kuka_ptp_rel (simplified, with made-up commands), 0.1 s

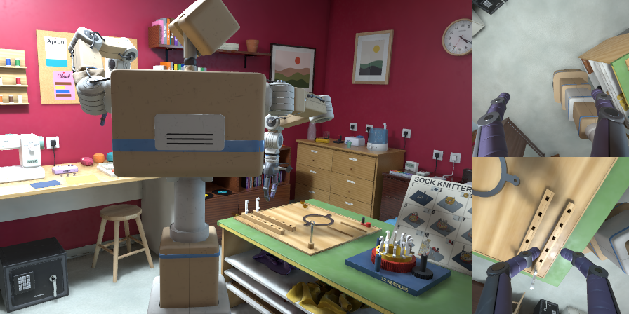R joints 80 50 -102 105 -72 -11 -2, 339 -335 919, -1 1 -100, -82 57 1, 32, tips 0 -25 146, 0 24 147. L joints 129 20 -125 73 -84 40 -136, 454 279 1206, 0 0 -100, 0 -100 0, 126, tips 0 75 146, 0 -74 147. Torso joints 619. Base. Camera -1189 4 1380, 97 -12 -19, -12 -99 2

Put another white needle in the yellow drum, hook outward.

R: PTP_REL {A1 0.81, A2 -4.89, A3 -0.94, A4 -5.52, A5 0.40, A6 1.54, A7 -11.85}
R: GRIP(32.6)
L: PTP_REL {A1 0.02, A2 0.03, A3 0.02, A4 0.05, A5 0.00, A6 -0.02, A7 0.02}
